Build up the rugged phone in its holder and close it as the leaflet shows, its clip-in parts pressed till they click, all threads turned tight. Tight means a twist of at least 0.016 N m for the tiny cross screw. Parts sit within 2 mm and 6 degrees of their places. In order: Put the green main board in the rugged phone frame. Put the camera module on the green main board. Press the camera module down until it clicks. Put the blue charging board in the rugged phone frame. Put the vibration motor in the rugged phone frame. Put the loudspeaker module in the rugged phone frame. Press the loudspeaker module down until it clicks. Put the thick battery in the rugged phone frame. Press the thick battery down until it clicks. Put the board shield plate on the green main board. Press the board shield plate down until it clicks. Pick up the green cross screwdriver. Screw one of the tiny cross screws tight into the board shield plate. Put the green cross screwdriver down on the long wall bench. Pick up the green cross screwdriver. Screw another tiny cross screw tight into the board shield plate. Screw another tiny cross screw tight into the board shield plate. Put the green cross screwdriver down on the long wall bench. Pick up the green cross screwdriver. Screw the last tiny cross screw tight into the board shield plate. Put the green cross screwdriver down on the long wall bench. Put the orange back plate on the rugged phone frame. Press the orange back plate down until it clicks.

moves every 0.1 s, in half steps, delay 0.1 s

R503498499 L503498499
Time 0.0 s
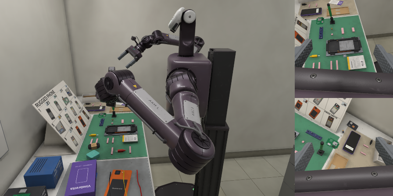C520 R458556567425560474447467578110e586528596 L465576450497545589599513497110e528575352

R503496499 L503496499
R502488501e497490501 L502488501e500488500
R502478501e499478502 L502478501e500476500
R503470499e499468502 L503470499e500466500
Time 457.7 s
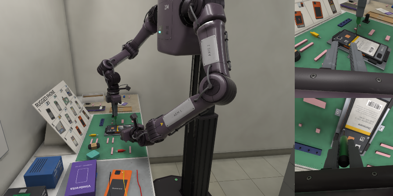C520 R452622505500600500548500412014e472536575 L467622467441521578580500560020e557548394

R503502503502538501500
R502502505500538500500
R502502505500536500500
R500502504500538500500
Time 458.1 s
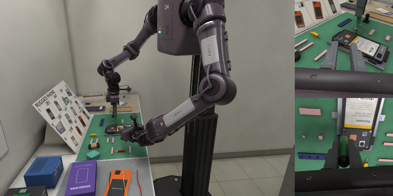C520 R453622505499600500519500402014e475538575 L467622467441521578580500560020e557548394

R500502504500538500500
R500502504502536501500e500502496
R500502504502524501500
hold
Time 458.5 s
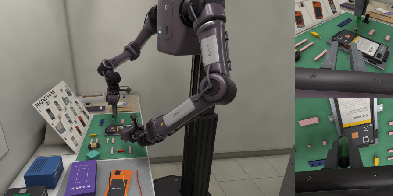C520 R453622506500600500496500400014e475539575 L467622467441521578580500560020e556548394

hold
R499496502502496501500
R499488502502494501500
R499480502
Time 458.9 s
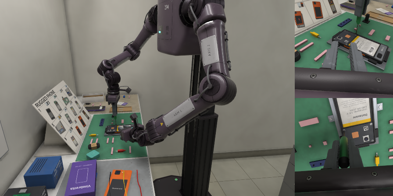C520 R452621506500600500497500400014e475538575 L466622467441521578580500560020e556548394

R502478501500498500500e487488500
R502486501e487490500
Re494496498
R502502501
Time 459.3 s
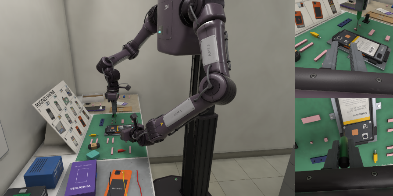C520 R452618506500600500498500400014e473537575 L467622468441521578580500560020e557548394

R503506499e492494499
hold
hold
R502498501
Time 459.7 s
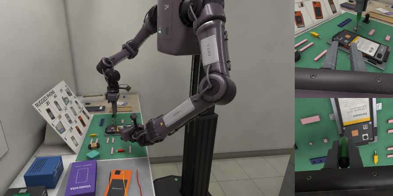C520 R452619506500600500498500400014e472536575 L466622468441521578580500560020e557548394

hold
R502496501
R504480501500498504500e490488505
R503464503500494506500e479474511
R502470511500474504500e472460517
R500484523499450502500e481460523
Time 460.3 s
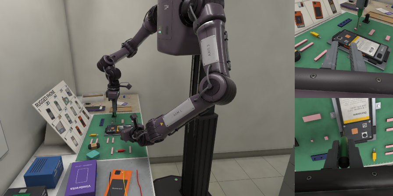C520 R452615506497600500500500400014e470533577 L466622467441521578580500560020e557548394

R495490530500432500500
R494490534500420500500
R492492538500416500500
R492494538500416500500
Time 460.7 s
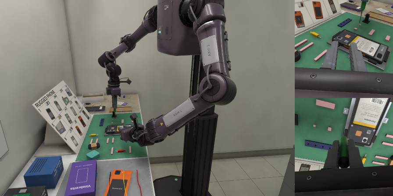C520 R451612512497600499548500412014e468525583 L466622468441521578580500560020e557548394

R493496536500416500500
R494498534502414501500
R492498533502414501500
R493498536500414500500
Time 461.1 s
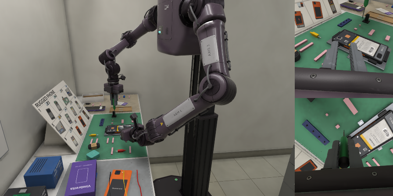C520 R449611521498600497594501467014e470518591 L467622468441521578580500560020e557548394

R492498538500414500500
R493500536500414500500
R494500534502414501500
R494498534502414501500
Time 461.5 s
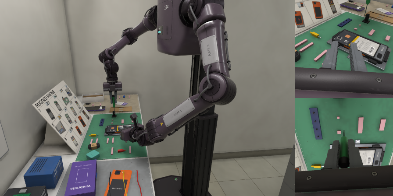C520 R447611529501600497595500532014e471513595 L466622468441521578580500560020e557548394

R493498536500414500500
R495498537500416500500
R493498536500416500500
R493500536500414500500
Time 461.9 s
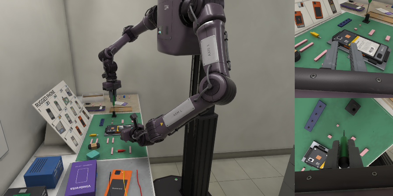C520 R445611537502600498555500584014e473509599 L466622468441521578580500560020e557548394

R494500534500414500500
R496500533502416501500
R496502528502426501500
R495504524500440500500
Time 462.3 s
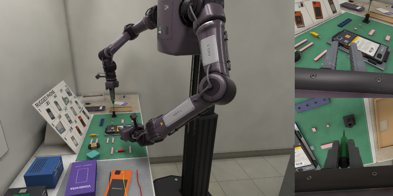C520 R444612545503600501494499600014e474506601 L466622468441521578580500560020e557548394

R499508515500464500500
R502510505
R503508499500498500500
R503502499
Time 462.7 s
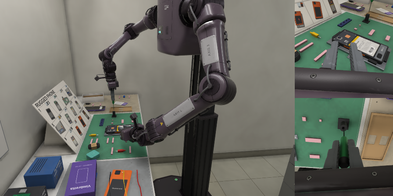C520 R443614548503600501472500596014e474506601 L466622468441521578580500560020e557548394

R503498499
hold
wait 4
R503498497
hold
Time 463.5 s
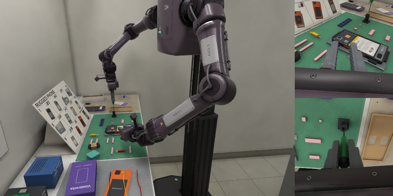C520 R443614547503600501472500596014e474506601 L466622468441521578580500560020e557548394

R503498499
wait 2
R502504501499498502500
R503512499
R503524499
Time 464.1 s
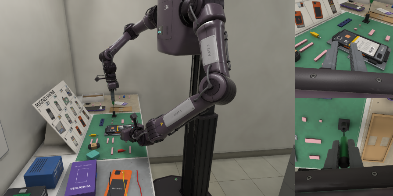C520 R443615547502600501471500596014e474507601 L466622468441521578580500560020e557548394

R503534499
R503538499
R503534499e489514485
R502520501
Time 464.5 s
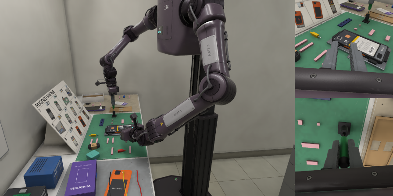C520 R443623547503600501471500596014e473510599 L466622468441521578580500560020e557548394

R503504499
R504498500
hold
hold
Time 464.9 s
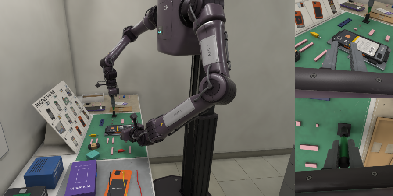C520 R443625547502600501471500596014e472510598 L466622468441521578580500560020e557548394

hold
R503498499500500500520
hold
hold
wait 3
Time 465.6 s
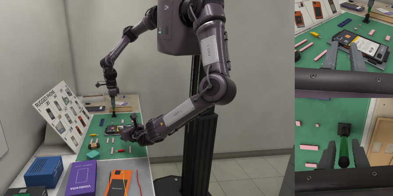C520 R443624547502600501471500596034e472510598 L466622468441521578580500560020e557548394

hold
hold
R500488500
R502468501
R503448499
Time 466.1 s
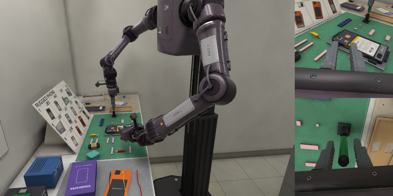C520 R443621547502600501471500596034e473509599 L466622468441521578580500560020e557548394

R503434499
R503436499
R503450499
R503470499
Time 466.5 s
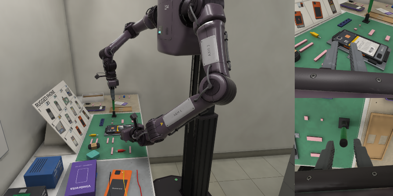C520 R443608547502600501471500596034e475503602 L467622468441521578580500560020e557548394

R503488499
hold
R500498500
hold
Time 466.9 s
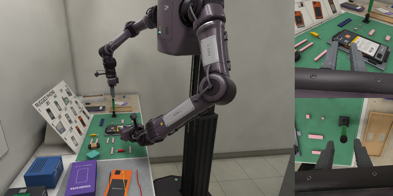C520 R443607547502600501471500596034e475503603 L466622468441521578580500560020e557548394

R503486499 L507500488498500499500
R503466499 L516502468495500496500e500482477
R503450497497496503500 L525504443493500495503e506470462
R503444493489492511500 L533506423490500492500
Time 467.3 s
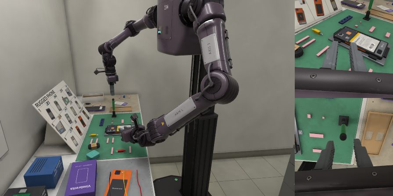C520 R443601547501600500470501595034e476500604 L469623461442525577580500560020e558544389

R499454491483488517500 L539506412489500489516
R495474490480486518500 L541506408488500491500
R495488485478484519500 L541508407488500491517
R492490482479484522500 L539508406487500489500
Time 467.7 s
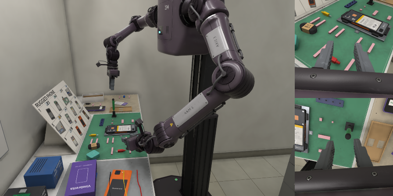C520 R442594545490599487461508592034e484493609 L477624443444535575580499560043e561537382

R490488481480484525500 L538506405487500489519
R491488478480484525500 L538506405488498491500
R490486475480484525500 L539506406488498491520
R489486477480484525500 L541506407488498491500
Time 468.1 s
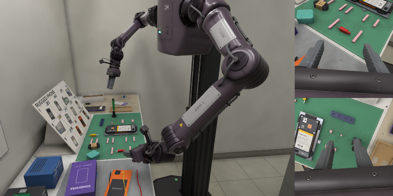C520 R439591540474591468446513583034e492486614 L486626419447548570579499561083e566525373

R489486477480484525500 L539506406488498491514
R489484477481484527500 L539506406488498491500
R491482478483484528500 L539504406488498491500
R491480479484484526500 L539504406488496491500
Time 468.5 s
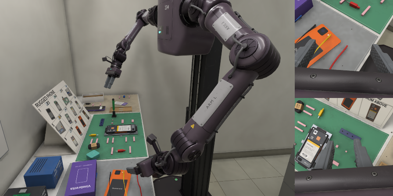C520 R436588534462579452434512574034e495483615 L495627398449557564578499563097e568518370

R490480481484484526500 L541504407488496491500
R493480485483486528500 L541504407488496491500
R493476489483486528500 L539504406488496491500
R497476497486488527500 L541502407489496489500
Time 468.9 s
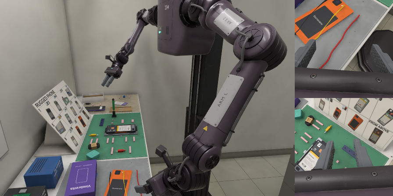C520 R434584531454566440425507565034e496483615 L502628379451565558576500565097e568514368

R497478501490490522500 L543500409489496489500
R499484502492492516500 L539500414488494491500
R499490502494496511500 L535500430490496492500
R502494501 L525498452493498495500
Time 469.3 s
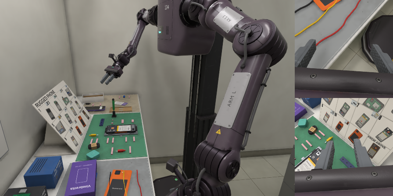C520 R433580531449553432420499559034e496482615 L512628357454574550573500568097e567512367

L515500471495498496500
L506500489
R501500503
hold
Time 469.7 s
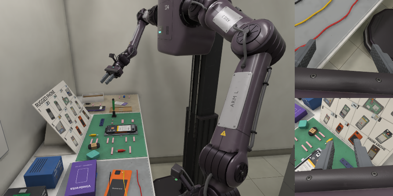C520 R433579530449553432420499560034e496482615 L513629353455575548573500569097e566512367

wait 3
R501500503
hold
hold
R501500503
B497501494
B493504484
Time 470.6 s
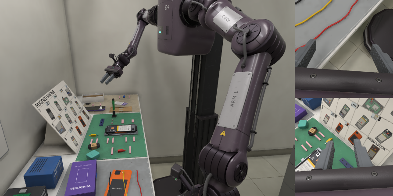C520 R433580531449553432420499560034e496482615 L513629353455575548573500568097e566512367

B488507473
B483510464
B478513454
R506498500 B475515445
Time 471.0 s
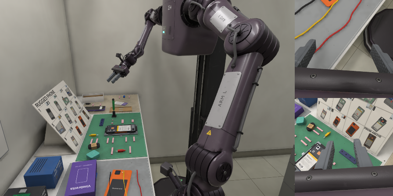C520 R446580542442553438427499568034e519482618 L506628357461576553580500560097e560512364

B472517438
B469519432
B467521428
B467521425
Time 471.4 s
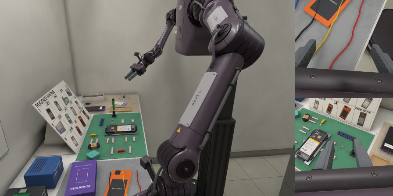C520 R474580559430553452443499582034e560482618 L494628365473575560591500542097e548512361

B466522423
B466522423
B467521426
B468520429
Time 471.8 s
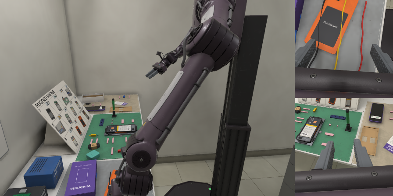C520 R504580569422553467461499592034e595482611 L483628376486575564598500522097e537512360

B470518434
B473517440
B476515447
B480512456
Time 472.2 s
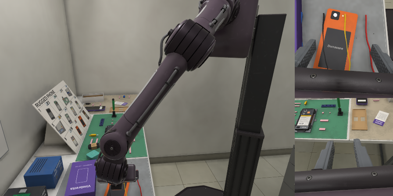C520 R535580573417553484480499598034e633482596 L476628388499575566600500502097e524512362

B485509466
B489506476
B494503487
hold
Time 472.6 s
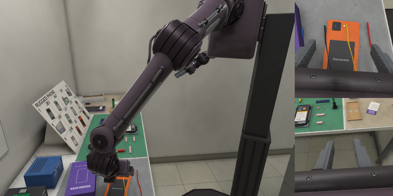C520 R550580572416553492490499599034e654482583 L473629394505575566600500492097e518512364

hold
hold
hold
hold
